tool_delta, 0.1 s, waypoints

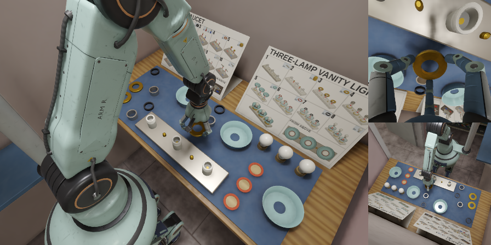R 26 651 426, -1 100 0, -59 0 81, 70, tips 0 -42 146, 38 21 146, -38 22 146. Base. Camera 743, -4 82 57, 100 4 0

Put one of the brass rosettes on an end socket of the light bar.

R529440472500500500485t500510498i487493497m514493497
